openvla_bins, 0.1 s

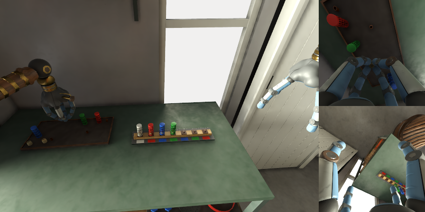R 498 2 576, 0 80 60, -99 -6 8, 195, tips 0 -110 179, 109 0 179, 0 109 179, -109 0 179. L -515 60 838, 0 79 61, 47 54 -70, 13, tips 0 15 178, 17 0 178, 0 -17 178, -16 0 178. Base. Camera 662, 0 -79 -61

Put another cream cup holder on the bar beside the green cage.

128 128 128 128 128 128 255 128 128 128 128 128 128 128 128 128 128 128 128 148 128 126 128 126 127 0 128 128 128 128 128 128 128 128 128 128 128 128 128 128 128
